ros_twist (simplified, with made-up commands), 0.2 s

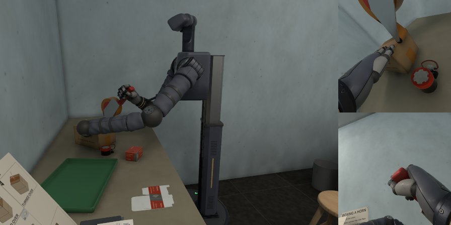R 424 229 1138, 57 82 5, 45 -36 82, 0, tips 35 65 105, 20 39 77, 5 33 76, -8 25 75, -19 27 75. L 580 181 863, 6 -39 -92, -13 91 -40, 30, tips 56 -104 74, 27 -144 96, 4 -154 101, -18 -145 97, -40 -122 85. Base. Camera 281 1345 1320, -9 -97 -25, -100 9 1

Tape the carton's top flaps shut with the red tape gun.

right_twist: {linear: {x: -0.020, y: 0.012, z: -0.008}, angular: {x: -0.03, y: -0.09, z: 0.01}}
right_gripper: {position: 0.000}
right_thumb: {thumb_x: 0.000, thumb_y: 0.000, thumb_z: 0.000}
right_index: {index_x: 0.000, index_y: 0.000, index_z: 0.000}
right_middle: {middle_x: 0.000, middle_y: 0.000, middle_z: 0.000}
right_ring: {ring_x: 0.000, ring_y: 0.000, ring_z: 0.000}
right_little: {little_x: 0.000, little_y: 0.000, little_z: 0.000}
left_twist: {linear: {x: 0.000, y: 0.000, z: 0.000}, angular: {x: 0.00, y: 0.00, z: 0.00}}
left_gripper: {position: 0.015}
left_thumb: {thumb_x: 0.000, thumb_y: 0.000, thumb_z: 0.000}
left_index: {index_x: 0.000, index_y: 0.000, index_z: 0.000}
left_middle: {middle_x: -0.004, middle_y: 0.006, middle_z: 0.002}
left_ring: {ring_x: 0.006, ring_y: 0.005, ring_z: 0.006}
left_little: {little_x: 0.000, little_y: 0.000, little_z: 0.000}
cmd_vel: {linear: {x: 0.000, y: 0.000}, angular: {z: 0.00}}
